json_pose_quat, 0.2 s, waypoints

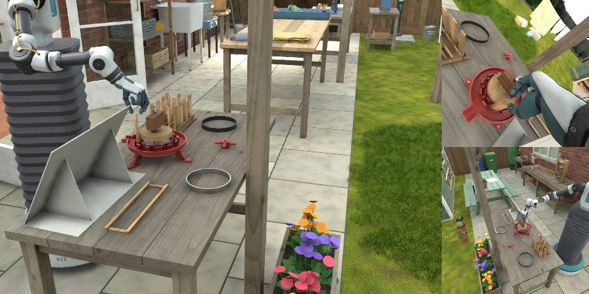R 475 -531 967, 1 0 -100, 100 7 1, 19, tips 15 30 125, 24 64 125, 6 64 125, -10 40 66, -22 39 58. Base. Camera 705 -2153 1509, 5 92 -40, 100 -6 -1
{"arm": {"position": [0.475, -0.531, 0.967], "rotation": [0.002, 0.680, 0.733, 0.005], "gripper": 0.019, "thumb": [0.015, 0.030, 0.125], "index": [0.024, 0.064, 0.125], "middle": [0.006, 0.064, 0.125], "ring": [-0.010, 0.040, 0.066], "little": [-0.022, 0.039, 0.058]}, "base": [0.000, 0.000, 0.000]}

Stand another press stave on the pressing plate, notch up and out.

{"arm": {"position": [0.486, -0.501, 0.987], "rotation": [0.002, 0.695, 0.719, 0.005], "thumb": [0.015, 0.030, 0.124], "little": [-0.021, 0.039, 0.059]}}
